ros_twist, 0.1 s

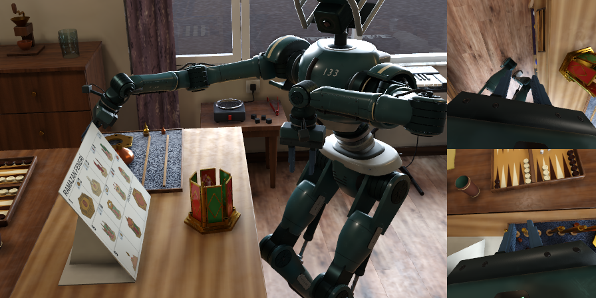R 706 -422 173, 59 -24 -77, -37 -93 1, 24. L 338 192 197, 0 0 -100, 60 -80 0, 40. Base. Camera 1232 1194 880, -49 -76 -42, -83 56 -3

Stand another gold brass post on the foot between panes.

right_twist: {linear: {x: -0.001, y: 0.006, z: -0.062}, angular: {x: 0.00, y: 0.00, z: 0.00}}
right_gripper: {position: 0.016}
left_twist: {linear: {x: 0.000, y: 0.000, z: 0.000}, angular: {x: 0.00, y: 0.00, z: 0.00}}
left_gripper: {position: 0.040}
cmd_vel: {linear: {x: 0.000, y: 0.000}, angular: {z: 0.00}}
